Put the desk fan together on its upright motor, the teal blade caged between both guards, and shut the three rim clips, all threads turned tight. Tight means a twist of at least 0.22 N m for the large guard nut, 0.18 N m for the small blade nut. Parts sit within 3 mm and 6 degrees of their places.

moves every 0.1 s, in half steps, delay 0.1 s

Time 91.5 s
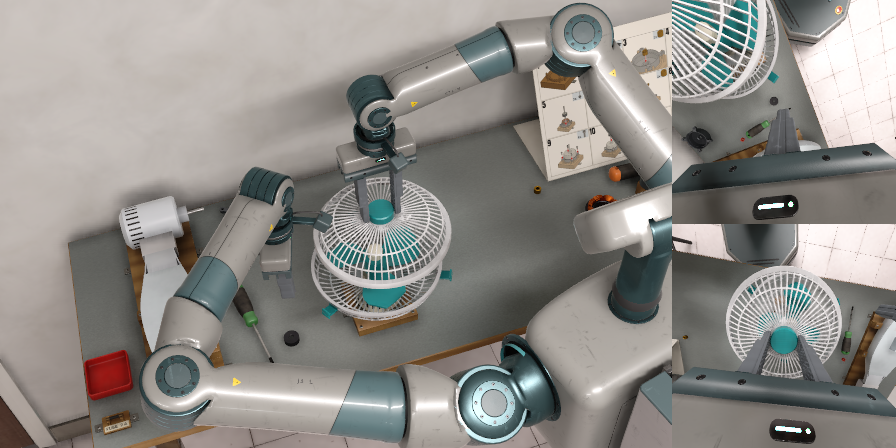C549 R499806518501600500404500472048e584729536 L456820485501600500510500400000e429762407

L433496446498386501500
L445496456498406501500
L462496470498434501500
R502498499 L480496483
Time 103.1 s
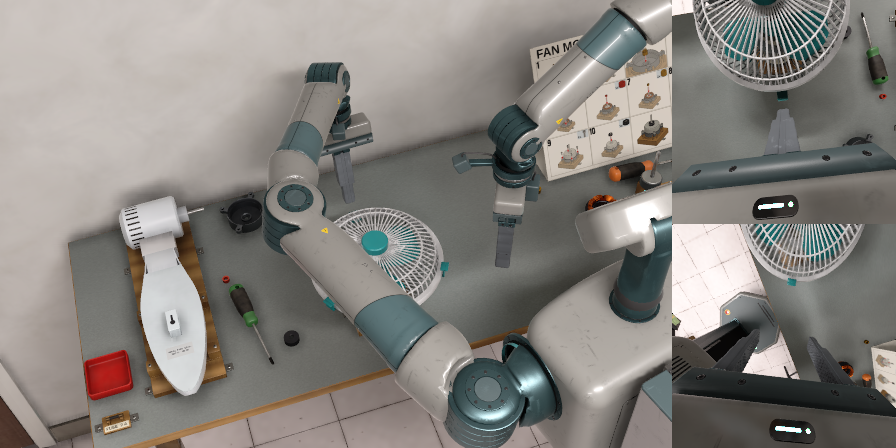C549 R555811502499600500522500598090e624702528 L485838557508596475404500471000e466772490

L503502496
L503524492501500502500
L504548485
L506550477
L508538471
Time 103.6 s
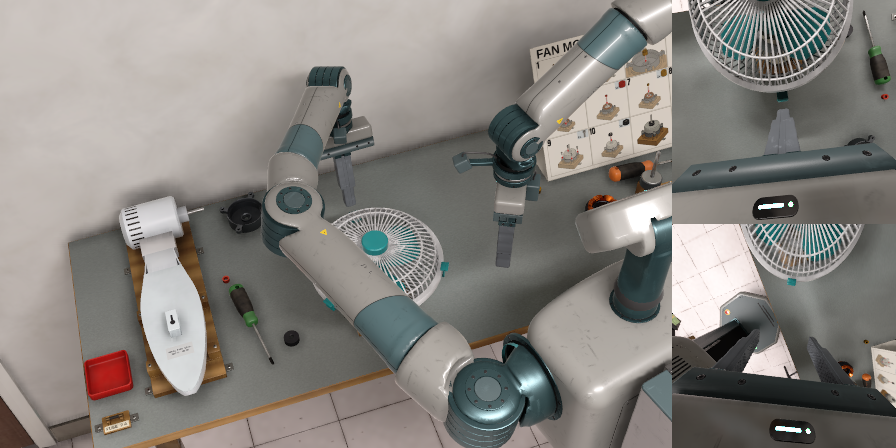C549 R555811502499600500522500598090e624702528 L485842556508597475404500471000e465774489

L507516474
L505502479
L506490486
L504482491
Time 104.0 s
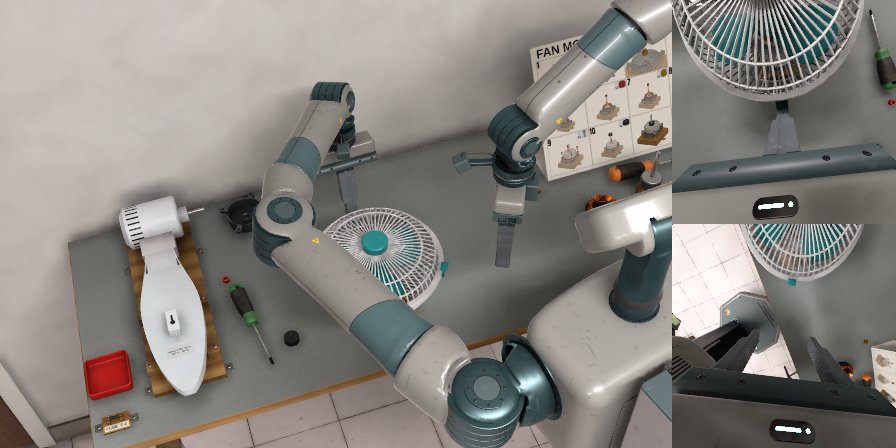C549 R555811502499600500522500598090e624702528 L486846553507597475404500470000e461776486

L504472491500500500500
L506464490
L507460487
L508462485
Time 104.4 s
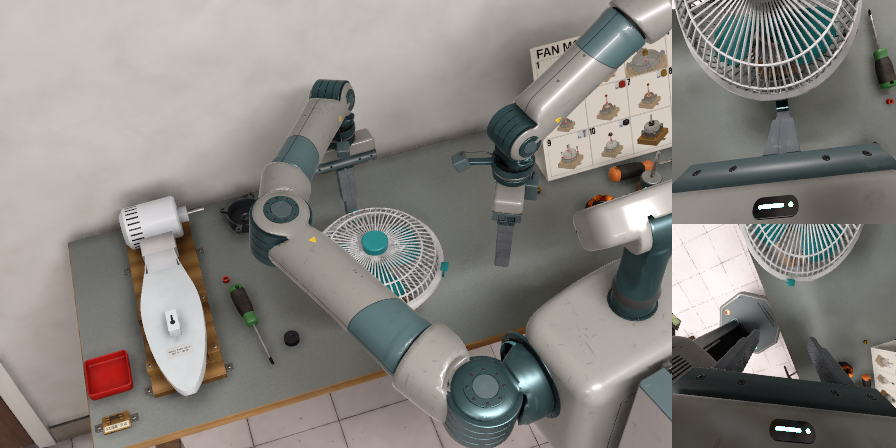C549 R555811503499600500522500597090e624701528 L485844553507597477404500470000e460774485

L508468480
L504470487
L503474487
L504476487
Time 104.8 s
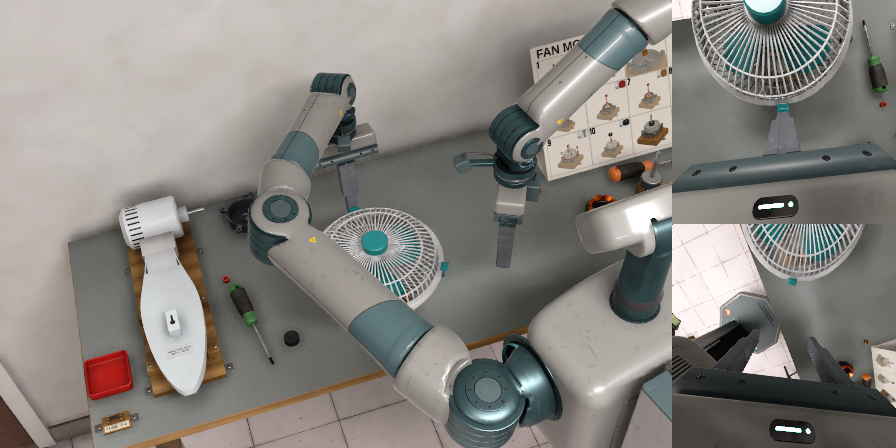C549 R555811502499600500522500598090e624701528 L486839551507597476404500470000e460772484

L506478486
L508482485
hold
hold
